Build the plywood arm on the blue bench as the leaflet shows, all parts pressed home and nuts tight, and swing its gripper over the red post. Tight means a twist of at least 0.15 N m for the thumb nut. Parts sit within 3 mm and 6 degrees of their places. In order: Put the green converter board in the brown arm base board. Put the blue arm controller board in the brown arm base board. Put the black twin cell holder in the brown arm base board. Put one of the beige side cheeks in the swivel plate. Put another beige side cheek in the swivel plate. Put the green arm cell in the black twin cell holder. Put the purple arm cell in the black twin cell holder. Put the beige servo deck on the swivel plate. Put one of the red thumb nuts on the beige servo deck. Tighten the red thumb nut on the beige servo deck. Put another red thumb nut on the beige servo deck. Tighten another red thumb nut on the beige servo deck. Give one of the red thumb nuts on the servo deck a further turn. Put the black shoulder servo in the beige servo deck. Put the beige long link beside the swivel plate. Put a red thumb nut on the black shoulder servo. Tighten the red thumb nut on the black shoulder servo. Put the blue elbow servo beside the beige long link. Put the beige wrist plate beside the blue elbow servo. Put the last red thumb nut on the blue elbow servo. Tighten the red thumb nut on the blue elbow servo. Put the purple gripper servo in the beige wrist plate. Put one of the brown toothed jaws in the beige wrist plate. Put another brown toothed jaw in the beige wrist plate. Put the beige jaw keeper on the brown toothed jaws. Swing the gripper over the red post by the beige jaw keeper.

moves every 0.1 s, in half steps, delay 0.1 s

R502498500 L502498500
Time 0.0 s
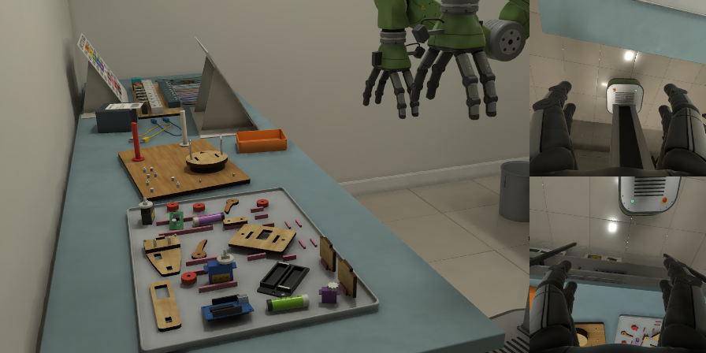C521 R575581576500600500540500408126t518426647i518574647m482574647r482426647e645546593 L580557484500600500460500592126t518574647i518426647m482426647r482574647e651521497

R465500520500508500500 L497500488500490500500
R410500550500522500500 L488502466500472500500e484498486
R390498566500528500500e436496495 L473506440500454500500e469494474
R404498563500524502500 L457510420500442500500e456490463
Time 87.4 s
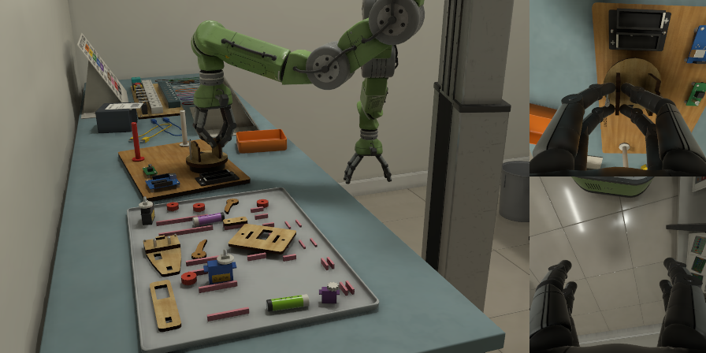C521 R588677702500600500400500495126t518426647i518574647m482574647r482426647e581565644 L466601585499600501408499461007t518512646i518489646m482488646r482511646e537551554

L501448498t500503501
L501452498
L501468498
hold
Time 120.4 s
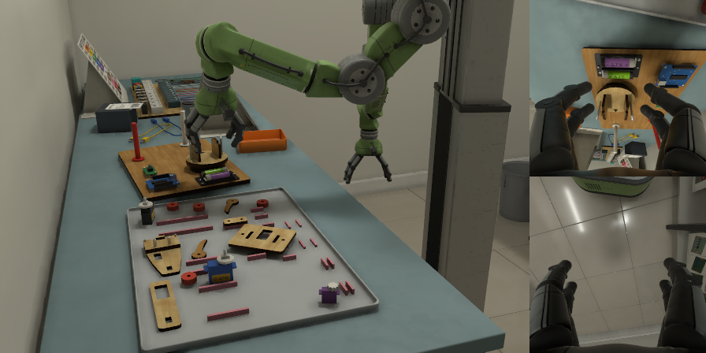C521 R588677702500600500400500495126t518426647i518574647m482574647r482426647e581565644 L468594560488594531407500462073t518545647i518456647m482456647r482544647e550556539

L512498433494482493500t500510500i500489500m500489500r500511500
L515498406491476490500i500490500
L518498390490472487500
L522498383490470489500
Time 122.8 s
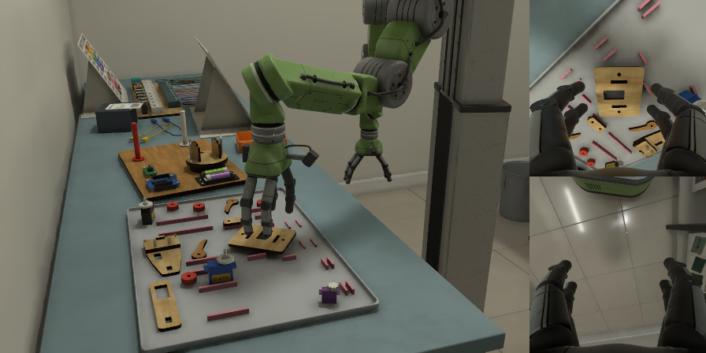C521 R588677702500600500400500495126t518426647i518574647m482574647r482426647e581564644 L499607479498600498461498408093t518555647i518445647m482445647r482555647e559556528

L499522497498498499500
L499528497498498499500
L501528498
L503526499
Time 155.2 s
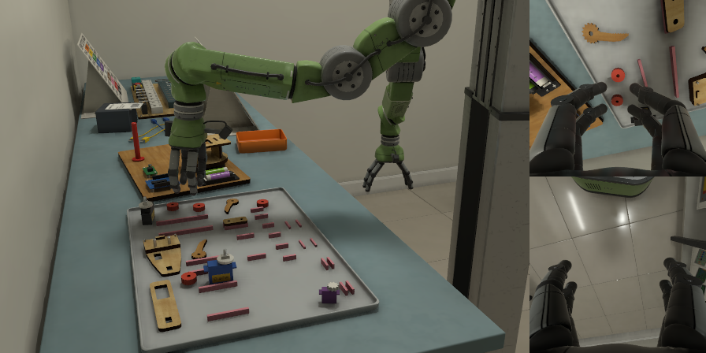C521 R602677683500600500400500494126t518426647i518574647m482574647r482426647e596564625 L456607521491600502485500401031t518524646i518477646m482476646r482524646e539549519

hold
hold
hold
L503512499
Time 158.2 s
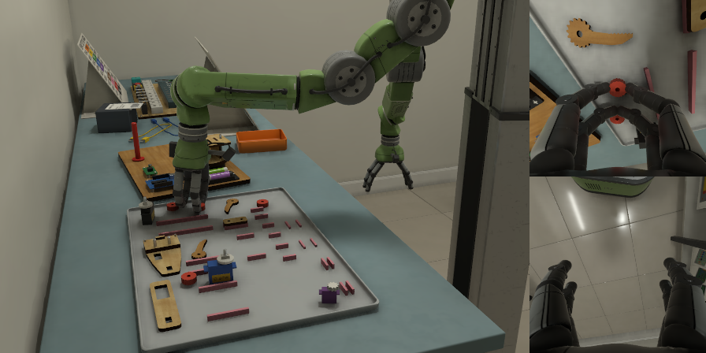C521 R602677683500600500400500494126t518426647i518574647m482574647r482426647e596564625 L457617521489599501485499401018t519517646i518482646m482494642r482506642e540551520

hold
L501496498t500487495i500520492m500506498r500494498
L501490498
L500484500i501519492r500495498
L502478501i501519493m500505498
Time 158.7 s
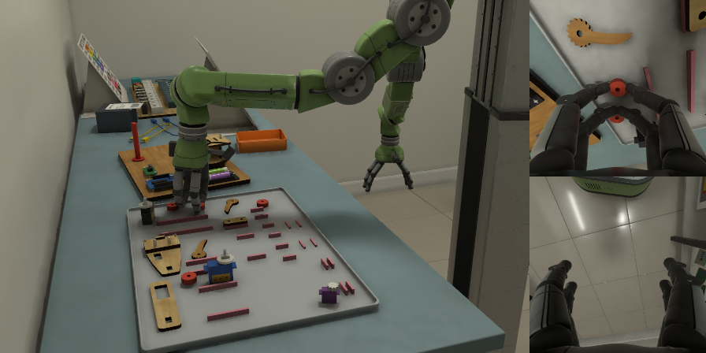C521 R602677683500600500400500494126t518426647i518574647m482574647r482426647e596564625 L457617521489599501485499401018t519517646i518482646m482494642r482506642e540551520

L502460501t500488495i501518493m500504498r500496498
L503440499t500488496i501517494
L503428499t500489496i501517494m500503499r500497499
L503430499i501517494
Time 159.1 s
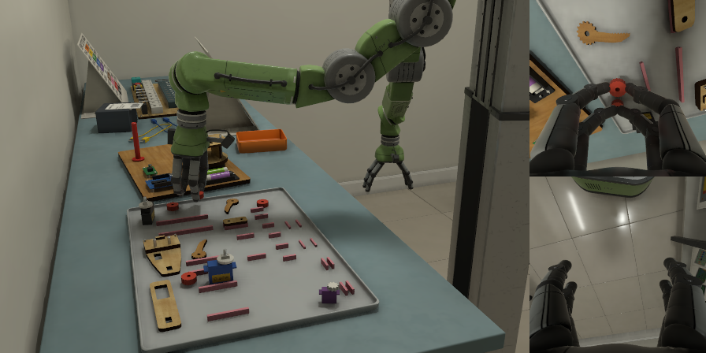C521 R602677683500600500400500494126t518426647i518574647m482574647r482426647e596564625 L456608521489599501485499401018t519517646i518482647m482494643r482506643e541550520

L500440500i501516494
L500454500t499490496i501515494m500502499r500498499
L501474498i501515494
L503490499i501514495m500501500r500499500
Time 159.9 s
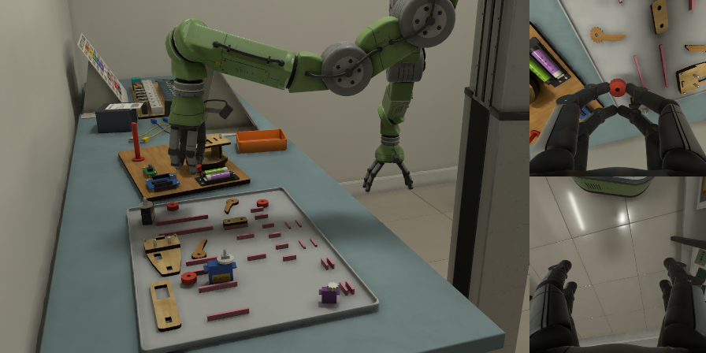C521 R602677683500600500400500494126t518426647i518574647m482574647r482426647e596564625 L457595521489599501485499401019t518517647i518482647m482493643r482507643e539547520

Li501513496
Lt500491497i501512496
Li501512496m500499500r500500499 B501501500
Li501513496m500501500r500499500 B508503500
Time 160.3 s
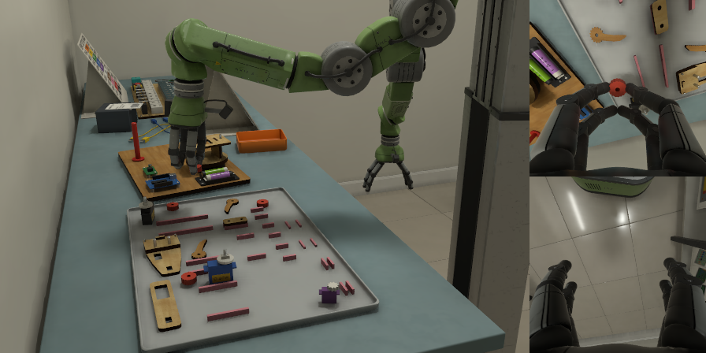C521 R602677683500600500400500494126t518426647i518574647m482574647r482426647e596564625 L457595521489599501485499401019t518517647i518482647m482493643r482507643e539547520

Li501513495 B518507499
Lt500490496i501515494m500502499r500498499 B526509499
Li501514495r500498499 B524509499
Li501513495r500499499
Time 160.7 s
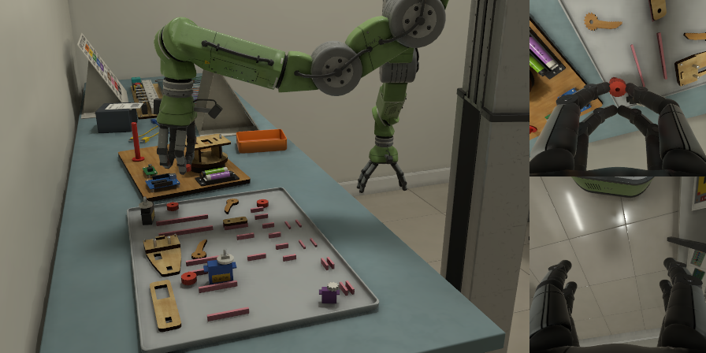C521 R595677680500600500400500495126t518426647i518574647m482574647r482426647e589564623 L449594519489599501485499401019t518517647i518482647m482493643r482507643e532547518

Lt500491497i501513496m500501500
L519488502501498503500i501514495r500499500
Lt500490496i501515494m500502499r500498499
Li501515494
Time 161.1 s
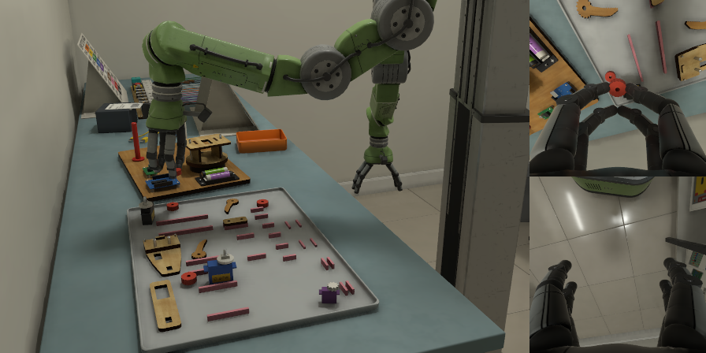C521 R593677680500600500400500495126t518426647i518574647m482574647r482426647e586564622 L447595518489599502485500401019t518517647i518482647m482493643r482507643e530547517

Li501514495
L488506497
Li501515495
hold
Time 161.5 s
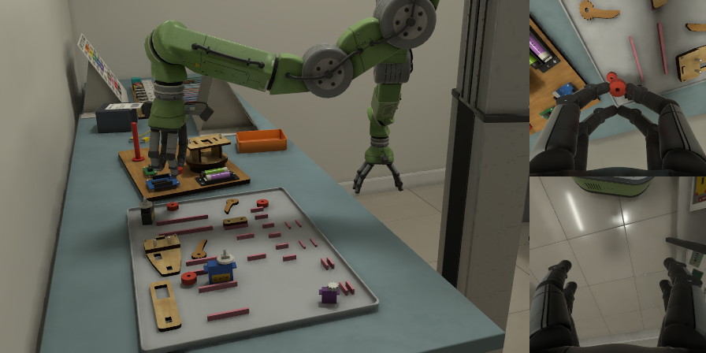C521 R593677680500600500400500495126t518426647i518574647m482574647r482426647e586564622 L446595519489599502485500401018t518517647i518482647m482493643r482507642e529547517

hold
hold
L503478517
L502462534500496500500
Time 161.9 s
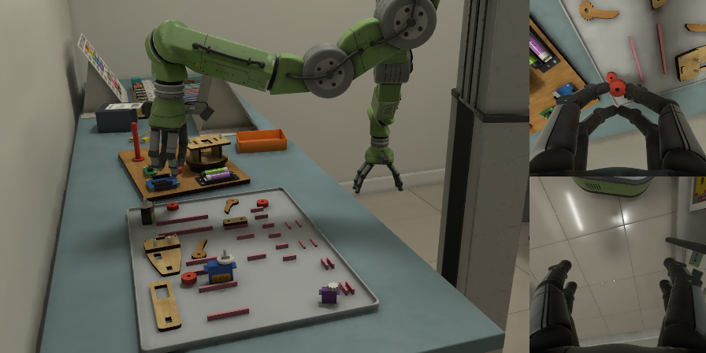C521 R593677680500600500400500495126t518426647i518574647m482574647r482426647e586564622 L447594519489599502486500401019t518517647i518482647m482493643r482507642e529547517

L503468543501476498500
L505486544502454496500
L506496546502442496500
L508498552502438496500
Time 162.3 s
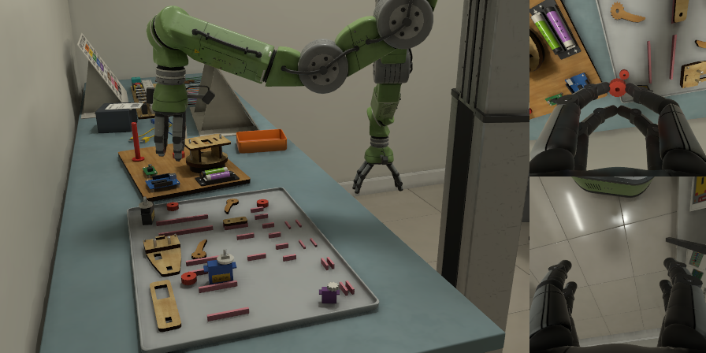C521 R593677680500600500400500495126t518426647i518574647m482574647r482426647e586564622 L447589528490600500508500400019t518517647i518482647m482493643r482507642e528545520

L508498561502436496500
L507500567502436496500
L506498570501436498500
L508498571498436499500
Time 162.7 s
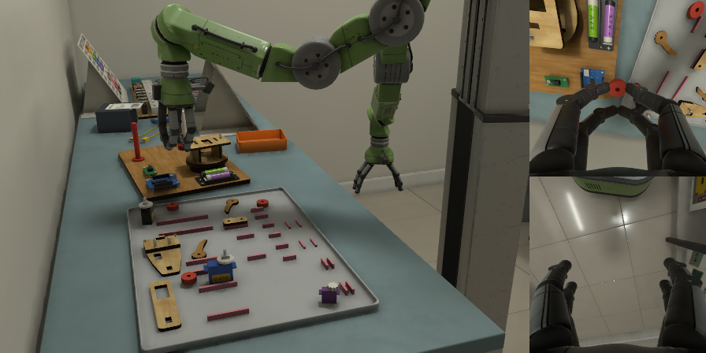C521 R593677680500600500400500495126t518426647i518574647m482574647r482426647e586564622 L449589541494600497552500415019t518517647i518482647m482493643r482507642e526545527

L510498570498436499500
L510498570500436500500
L507498567499436502500
L508498561497436501500
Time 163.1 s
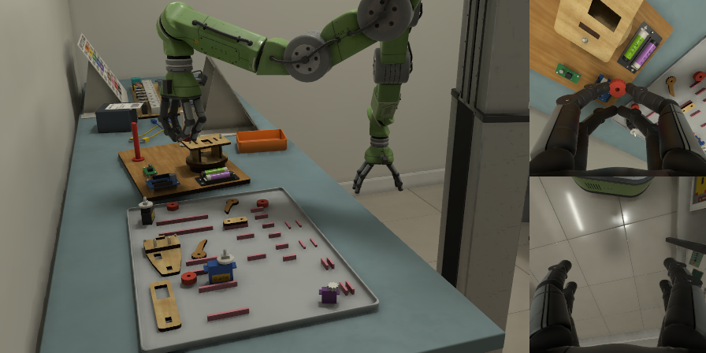C521 R593677680500600500400500495126t518426647i518574647m482574647r482426647e586564622 L450589556497600493585499448019t518517647i518482647m482493643r482507642e524543535

L507498549497436503500
L506500540498440504500
L506502540499458502500
L506504540499478502500
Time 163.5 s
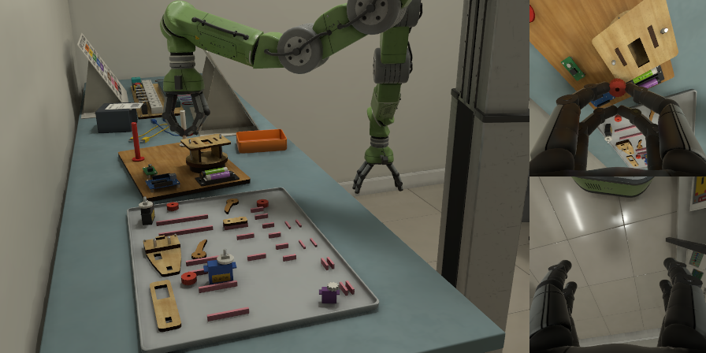C521 R593677680500600500400500495126t518426647i518574647m482574647r482426647e586564622 L451589567499599489599500490019t518517647i518482647m482493643r482507642e521540541

L505508528
L504512515502498501500
L503510503
hold
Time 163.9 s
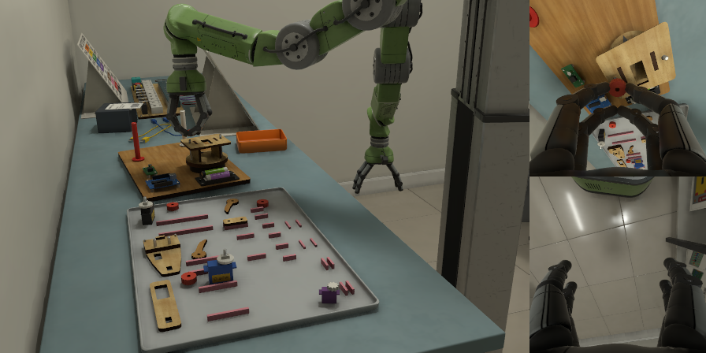C521 R593678680500600500400500495126t518426647i518574647m482574647r482426647e586564622 L452592573500599489600500496019t518517647i518482647m482493643r482507642e521538545

hold
hold
hold
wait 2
L501498498
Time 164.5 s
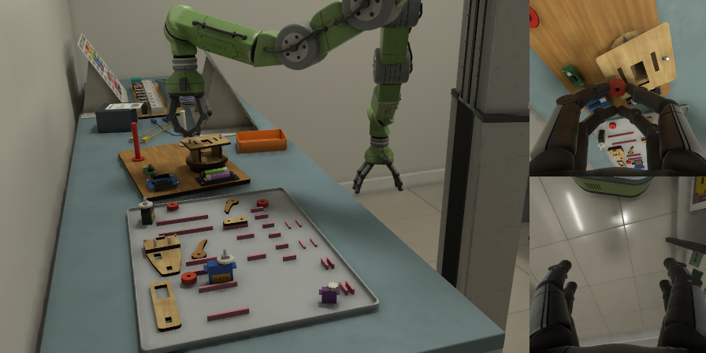C521 R593677680500600500400500495126t518426647i518574647m482574647r482426647e586564622 L452592573500599489600500496019t518517647i518482647m482493643r482507642e521538545

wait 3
L498502499
L494506499
hold
L499500497
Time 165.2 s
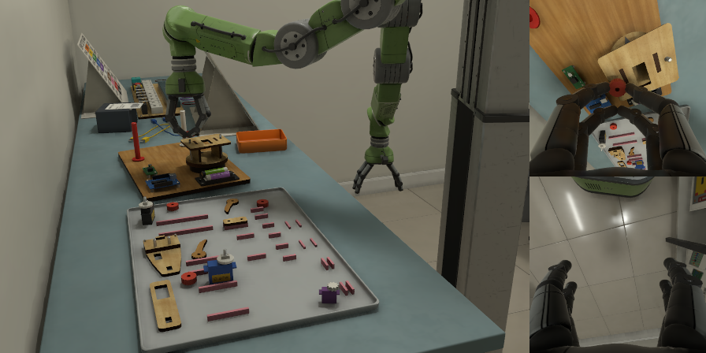C521 R593677680500600500400500495126t518426647i518574647m482574647r482426647e586564622 L451593573500599489600500496019t518517647i518482647m482493643r482507642e520537545

hold
hold
hold
L503500499500498500500
L503502499
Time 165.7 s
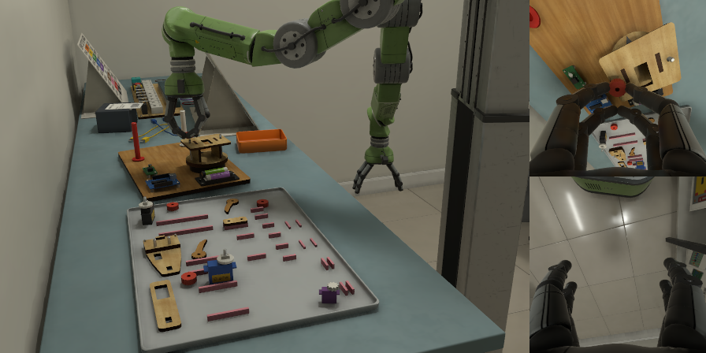C521 R593677680500600500400500495126t518426647i518574647m482574647r482426647e586564622 L450593573500599489600500496019t518517647i518482647m482493643r482507642e520537545

L503504497
L503504497
L503506497i501516494m500502499r500498499
L501506498
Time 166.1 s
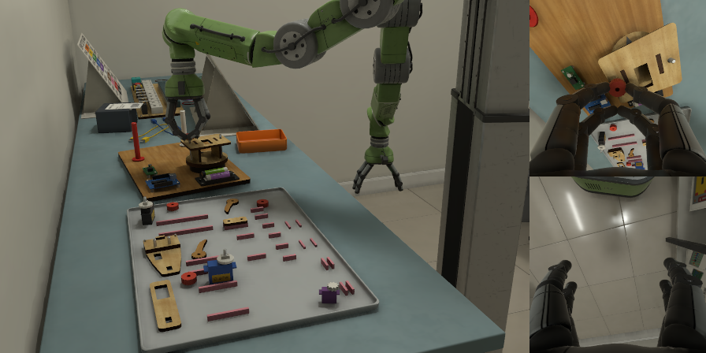C521 R593677680500600500400500495126t518426647i518574647m482574647r482426647e586564622 L451594573500599489600500497019t518517647i518482647m482493643r482507642e520537545

L501504498
hold
hold
Lt500489496i501516494m500503499r500497499
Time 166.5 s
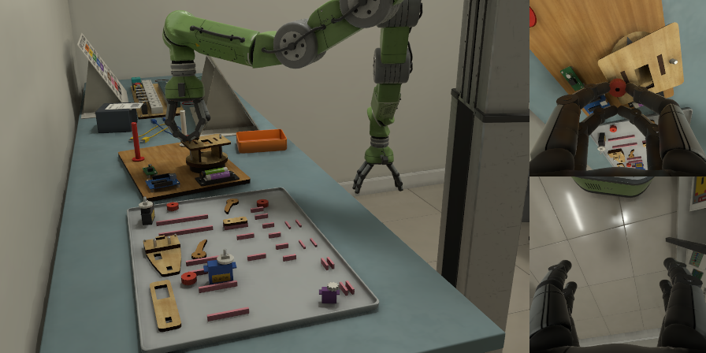C521 R593677680500600500400500495126t518426647i518574647m482574647r482426647e586564622 L451595573500599489600500497018t518517647i518482647m482493643r482507642e520537545

Li501516494
Li501516494
Li501516494
Lt500490496i501515494m500502499r500498499
hold
L502502496i501515495r500498500
L502506496
hold
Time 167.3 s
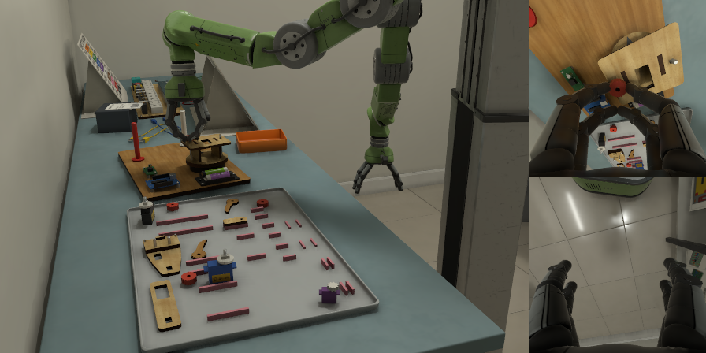C521 R593677680500600500400500495126t518426647i518574647m482574647r482426647e586564622 L451595573500599489600500497018t518517647i518483647m482493643r482507643e520538545

hold
hold
Li501514495r500498499
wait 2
L499500497500524500500i501513495
L496500498500550500500
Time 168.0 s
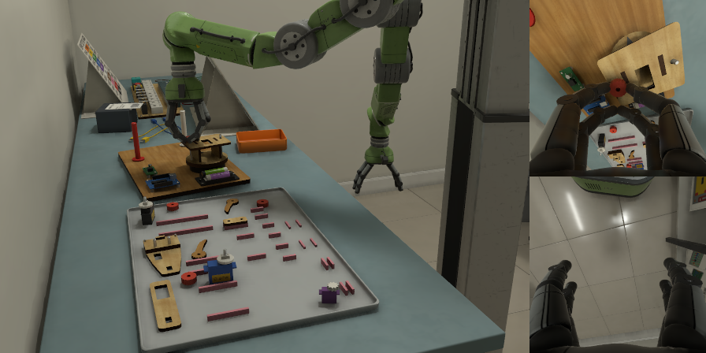C521 R593677680500600500400500495126t518426647i518574647m482574647r482426647e586564622 L451596573500599489600500497018t518517647i518483647m482493643r482507643e520538545

L491500500500580500500i501514495
L490500502500602500500
L489500504500612500500
L490500507500614500500i501515495
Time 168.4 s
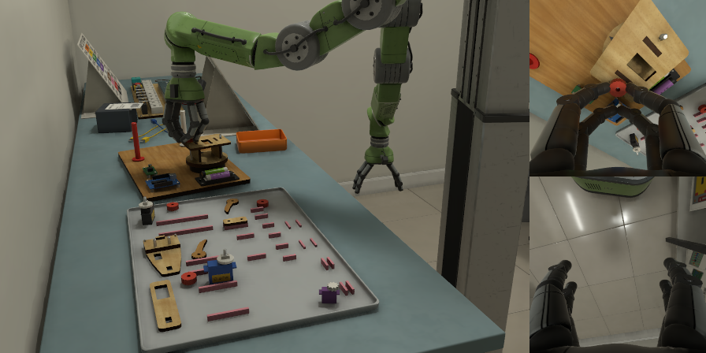C521 R593677680500600500400500495126t518426647i518574647m482574647r482426647e586564622 L449596574495599491584500446018t518517646i518483647m482493643r482507643e521539545

L494500508500614500500i501515494
L498500510500614500500i501515494
L500500511500614500500i501515494
L501500512500614500500i501515494
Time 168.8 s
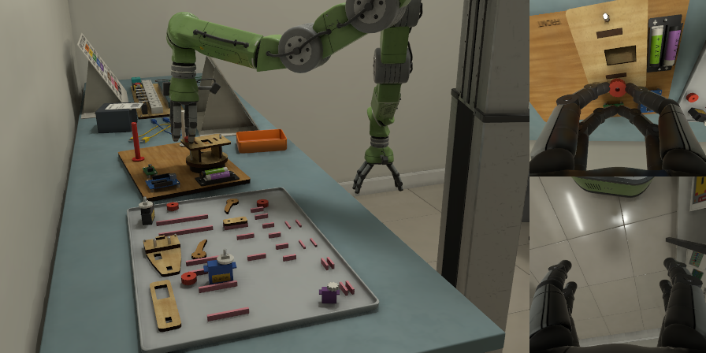C521 R593678680500600500400500495126t518426647i518574647m482574647r482426647e586564622 L447596576490599498516499401018t518517646i518482647m482493643r482507643e522540544

L506500511500614500500i501516494m500503499r500497498
L509500510500616500500t500490496i501516494
L509500509500616500500i501517494
L513500506500614500500i501517494r500497499
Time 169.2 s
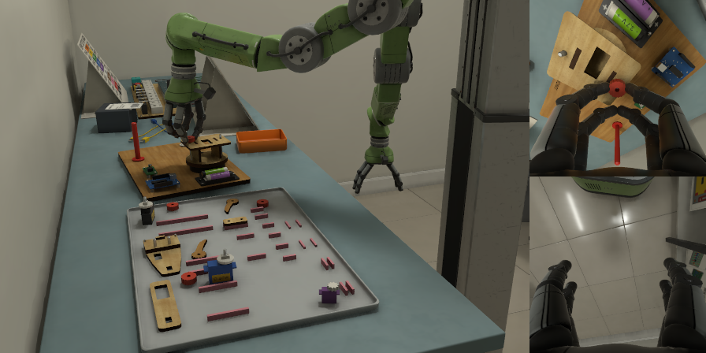C521 R593677680500600500400500495126t518426647i518574647m482574647r482426647e586564622 L447596580492599506437499422018t518516646i518482647m482493643r482506643e522539543

L514500502500614500500t500489496i501518493m500504498r500496498
L515500500500616500500i502518493
L516500498500616500500i502518493
L516500494500614500500i502518493
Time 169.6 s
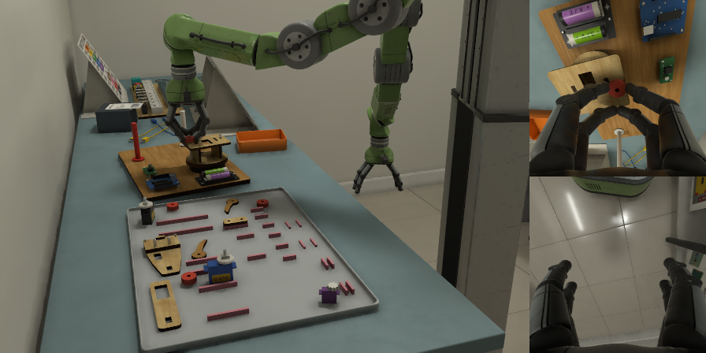C521 R593677680500600500400500495126t518426647i518574647m482574647r482426647e586564622 L450596581499600510400499495018t519516646i518482647m482493643r482506642e521537543

L515500491500614500500i502518493
L512500488501616498500i502518493
L511500485500616500500i502518493
L507500484500614500500i502518493
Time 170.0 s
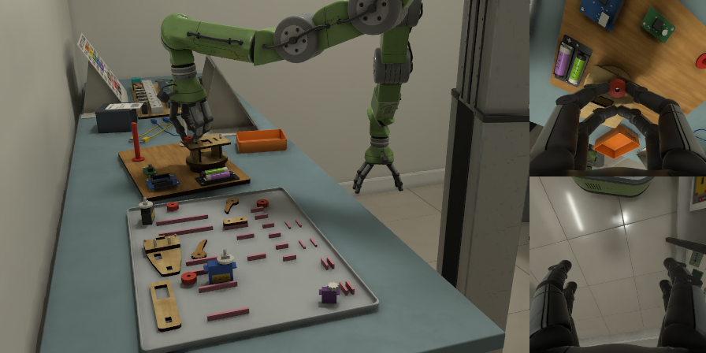C521 R593677680500600500400500495126t518426647i518574647m482574647r482426647e586564622 L453596580507600507430499571018t519516646i518482646m482494642r482506642e519534543

L506500483500614500500i502518493
L502500481500616500500i502517494
L499500482498616499500i502517494
L497500483498614499500i502517494
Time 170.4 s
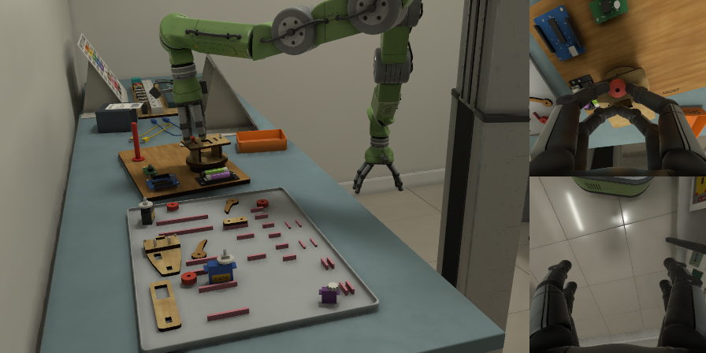C521 R593677680500600500400500495126t518426647i518574647m482574647r482426647e586564622 L455596577509600500507499600018t518517646i518483646m482494642r482506642e518530544

L494500484500614500500i502517494
L493500486500606500500i502517494r500496499
L495500491498568499500i502516494
L497500497498526499500i502516494
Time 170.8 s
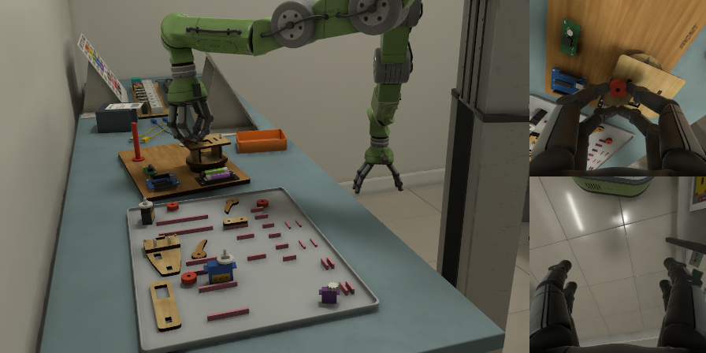C521 R593677680500600500400500495126t518426647i518574647m482574647r482426647e586564622 L453596574506600493577500563018t519517646i518483646m482494642r482506642e519527545

L501500498500504500500i502516495m500503499r500497499
Li502515495
Lt500489496i502515495
Lt500492497i502511496m500502499r500498499
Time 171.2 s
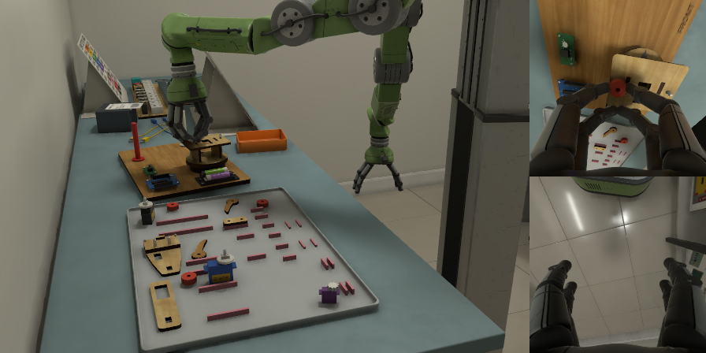C521 R593677680500600500400500495126t518426647i518574647m482574647r482426647e586564622 L453596574505599492584500554019t519518647i518482647m482493643r482507643e518526545

Lt500497499i501504499m500501500r500499500
Lt500501500i500499500m500499500r500501500
L503500497t500501500m500499500
L503498497502496501500t500502500i500498500m500498500r500502500
L505494498500476500500t500502500i500498500m500497500r500503500
L508490501500450500500t500505500i500494500m500491501r500509501
L510490507500420500500t500506500m500488502r500513502
